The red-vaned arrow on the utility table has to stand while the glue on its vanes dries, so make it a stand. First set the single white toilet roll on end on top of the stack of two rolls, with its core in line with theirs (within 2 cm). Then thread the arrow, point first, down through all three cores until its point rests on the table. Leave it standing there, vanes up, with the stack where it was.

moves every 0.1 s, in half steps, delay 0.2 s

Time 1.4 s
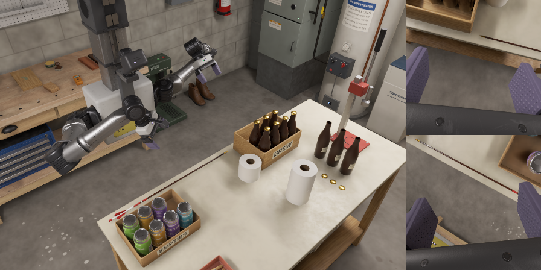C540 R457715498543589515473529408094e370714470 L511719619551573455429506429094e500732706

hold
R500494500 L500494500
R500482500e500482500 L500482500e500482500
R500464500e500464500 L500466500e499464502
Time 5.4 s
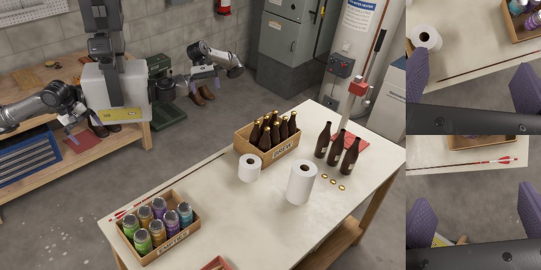C540 R396694480545589491430529435094e306694500 L503699557521573435403506475094e538711637

L501500485
L503500481499500497500e505494482
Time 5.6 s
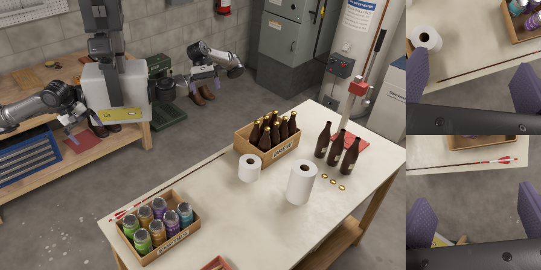C540 R396694480545589491430529435094e306694500 L503699556522573436403506475094e539711636

L504500477500500496500e506490481
L504502472500500496500e507490474
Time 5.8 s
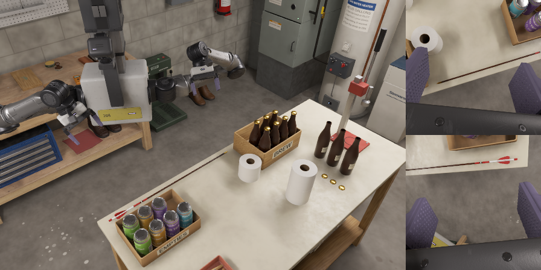C540 R396694480545589491430529435094e306694500 L504699555522573436403507475094e539711635

L505502466e511494467
L504504463499498497500e512494466
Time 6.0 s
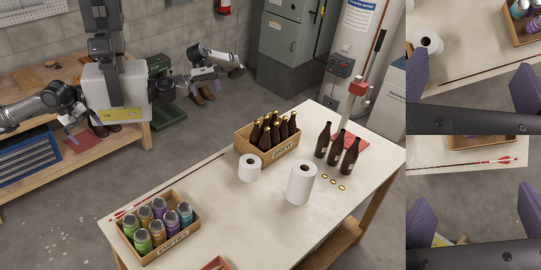C540 R396694480545589491430529435094e306694500 L504699552523573436404509475094e540710633

L505506462497498496500
L504510459
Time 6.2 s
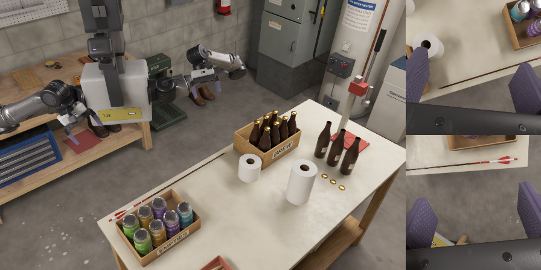C540 R396694480545589491430529435094e306694500 L505699548524573436404510474094e541709628

L506512455
L506516451498500499500e511508451
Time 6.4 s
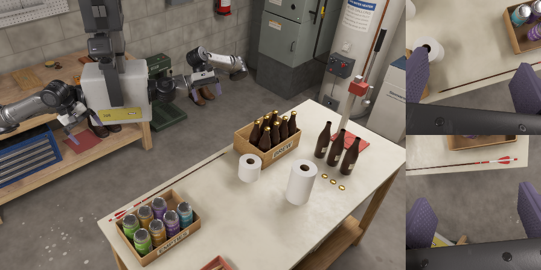C540 R396694480545589491430529435094e306694500 L505700545526572435404510474094e542709626

L508518452498498499500e512514454
L508522452497496501500e510518453
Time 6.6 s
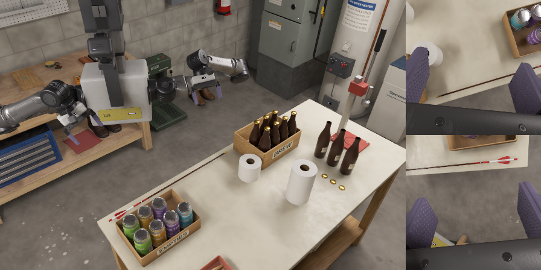C540 R396694480545589491430529435094e306694500 L506701540526572435404510474094e543710621

L511528451496496503500e510530453
L514532450495494504500e509536455
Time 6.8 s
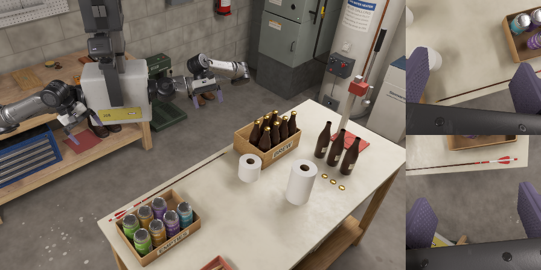C540 R396694480545589491430529435094e306694500 L507704534526571435404510472094e545712614

L514536453496494507500e508540456
L517540457496492507500e505544462
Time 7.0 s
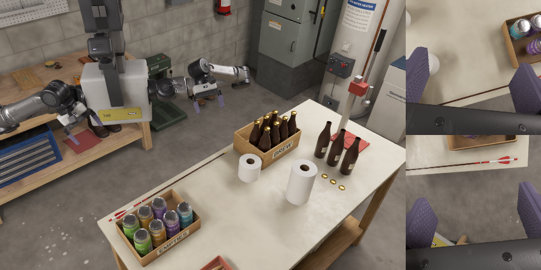C540 R396694480545589491430529435094e306694500 L508706530527571435405509471094e546713611

Re500504500 L519546460496490507500e503552470
Re498500499 L524552465496488507500e502556476
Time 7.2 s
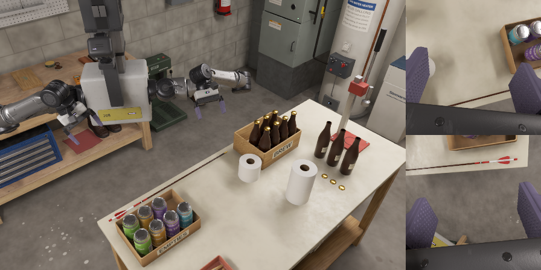C540 R396694480545589491430529435094e306694500 L510711524526571434405505468094e547720605

L529558468497484510500e498560483
L532562474499482511500e498566492
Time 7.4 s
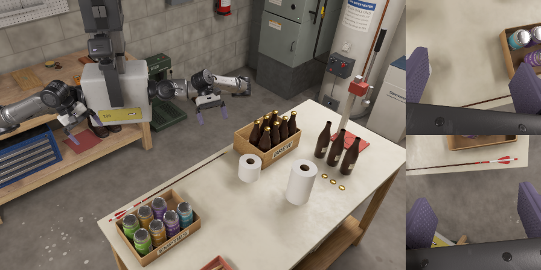C540 R396694480545589491430529435094e306694500 L512716520527570434407503464094e547726603

L535560483500482509500e496564500
L537564491501480507500e492558507
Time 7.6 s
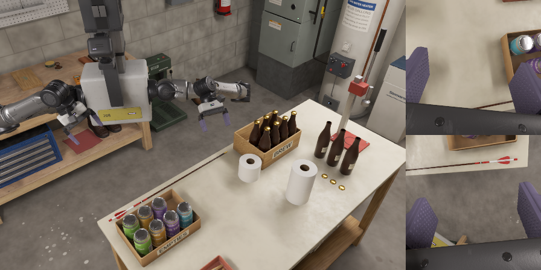C540 R396694480545589491430529435094e306694500 L515721518528571435408500460094e547729602

L540566497501478507500e490558515
L544568503501476507500e487558520
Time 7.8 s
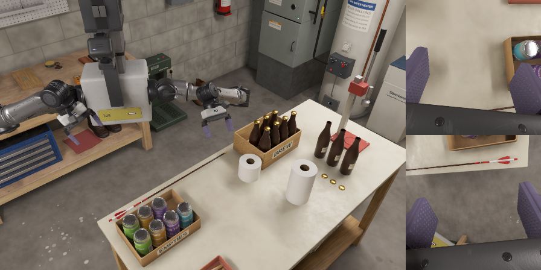C540 R396694480545589491430529435094e306694500 L518727516530572437411497454094e546736601

L546568512502476505500e486556526
L545566518503476504500e484550533
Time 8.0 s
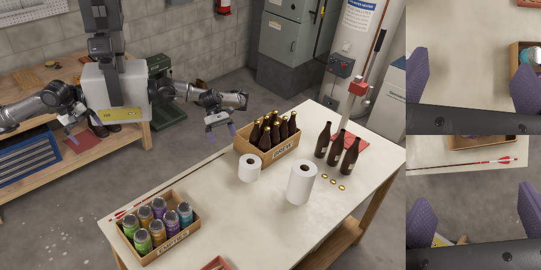C540 R396694480545589491430529435094e306694500 L523734516533573440415494447094e545742603

L547564523503474504500e484544537
L546560528504474502500e483538539
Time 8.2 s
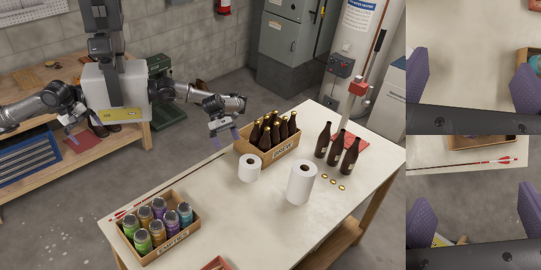C540 R396694480545589491430529435094e306694500 L527741518536574443420493440094e543748605

L545560534504474502500e482534540
L542554537504476500500e482528540
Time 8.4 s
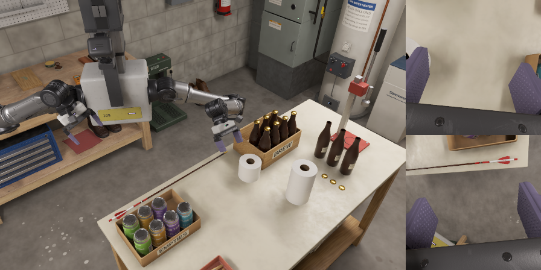C540 R396694480545589491430529435094e306694500 L534749521542575449428493431094e541755611

L540548540505478498500e482524540
L538542539505480498500e482522536
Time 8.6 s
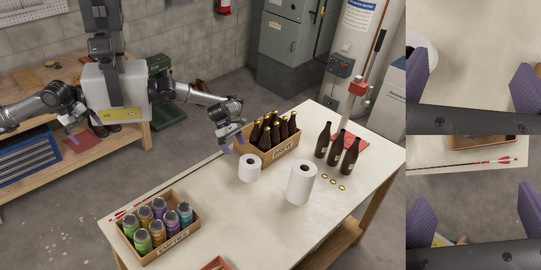C540 R396694480545589491430529435094e306694500 L538755525545576453434493425094e539758615

L533540539505480498500e485516535
L530534537505482498500e488510534
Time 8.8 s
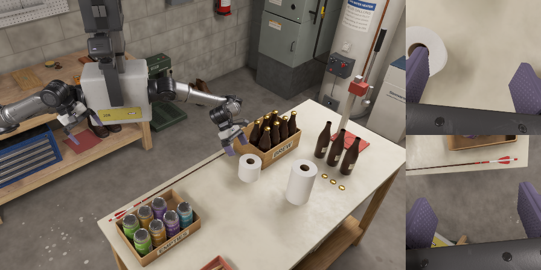C540 R396694480545589491430529435094e306694500 L541759528548576457438495421094e538759617

L526528535504486497500e487506532
L522522530504488497500
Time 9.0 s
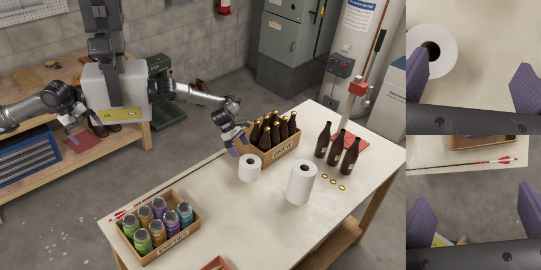C540 R396694480545589491430529435094e306694500 L544763532552577462444496417094e536761621

L516516525504490497500
L513512518503492499500
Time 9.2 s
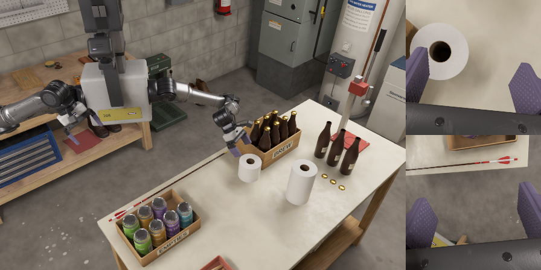C540 R396694480545589491430529435094e306694500 L547765535554577465448498415094e535762624

L508508511501494498500
L503504506
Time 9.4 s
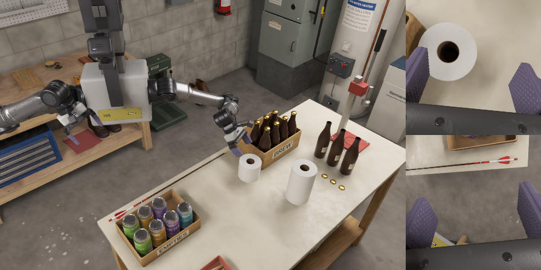C540 R396694480545589491430529435094e306694500 L549767538556577469451499413094e533763627

hold
hold
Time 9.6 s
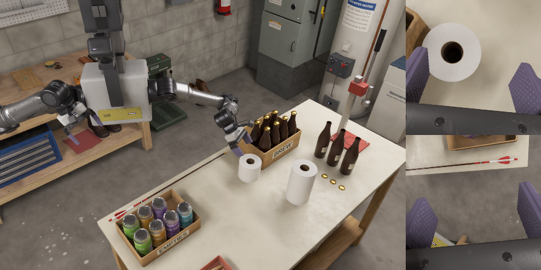C540 R396694480545589491430529435094e306694500 L549768539556577469453500412094e533764627

hold
L507514495502500501463
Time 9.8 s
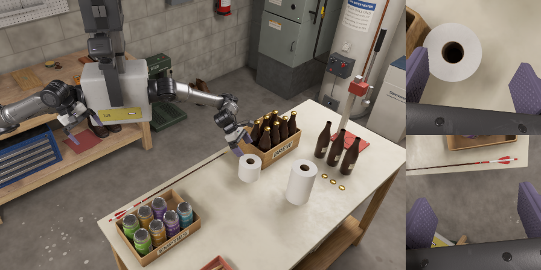C540 R396694480545589491430529435094e306694500 L549768539557577469453500412094e533764628

L516528493
L522544489500500500500
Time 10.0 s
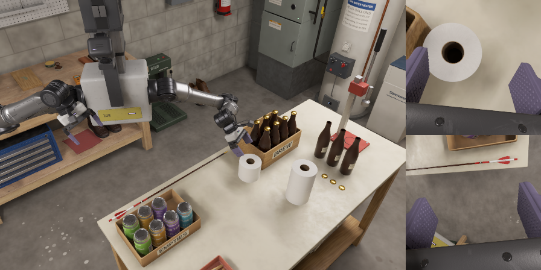C540 R396694480545589491430529435094e306694500 L550768538556577470453500412094e533764628

L526554487
L526556487
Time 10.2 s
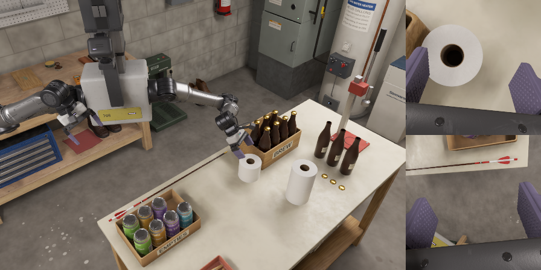C540 R396694480545589491430529435094e306694500 L551771538556577470453500412094e533764628

L525548488
L519538490
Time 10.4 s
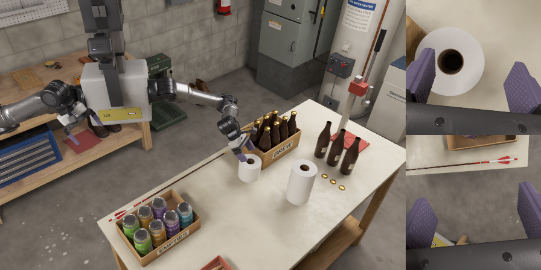C540 R396694480545589491430529435094e306694500 L554777536556577470453500412076e532765628

L514528492
L507514495
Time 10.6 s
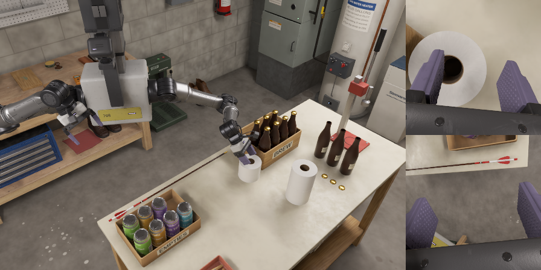C540 R396694480545589491430529435094e306694500 L557783535556577470453500412057e532766628

hold
hold
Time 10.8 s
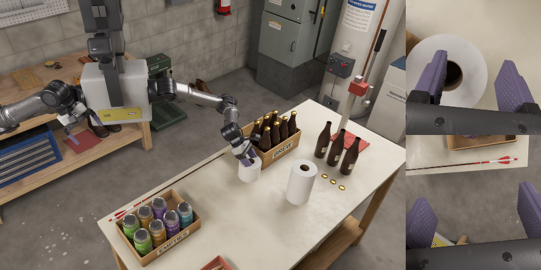C540 R396694480545589491430529435094e306694500 L558785534556577470453500412057e531766628

hold
L497508501
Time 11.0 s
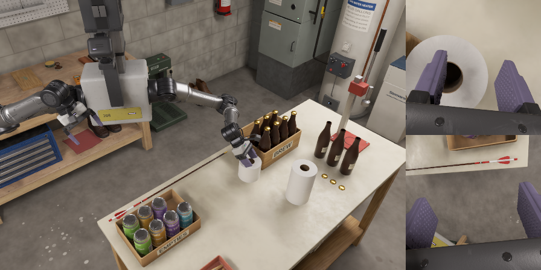C540 R396694480545589491430529435094e306694500 L558785534556577470453500412057e531766628

L497514501
L500522500
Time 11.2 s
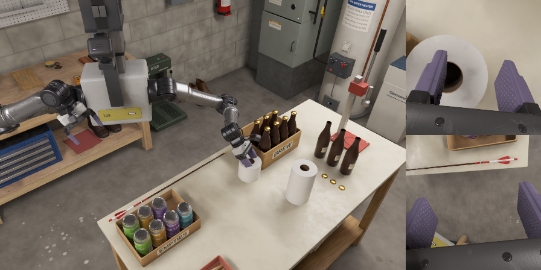C540 R396694480545589491430529435094e306694500 L558785534556577470453500412057e531766628

L500526500
L500526500
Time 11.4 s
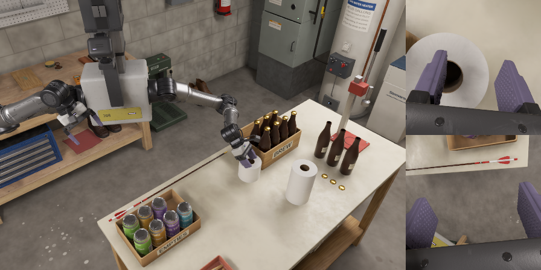C540 R396694480545589491430529435094e306694500 L558787534556577470453500412057e531767629

L497522501
L500516500
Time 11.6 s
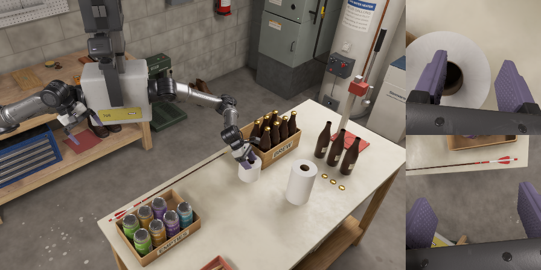C540 R396694480545589491430529435094e306694500 L558790534556577470453500412057e530768629

L500512500
hold
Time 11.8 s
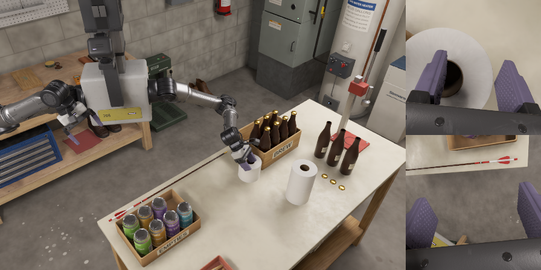C540 R396694480545589491430529435094e306694500 L557792534556577470453500412057e530768629

hold
hold
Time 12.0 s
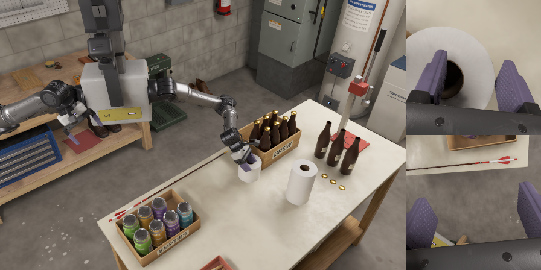C540 R396694480545589491430529435094e306694500 L558793534557577470453500412057e530768629

L500500500500500500493
hold
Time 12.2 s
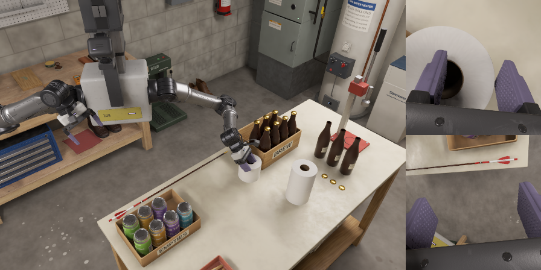C540 R396694480545589491430529435094e306694500 L557793534557577470453500412057e530768629

hold
L500500500500500500493
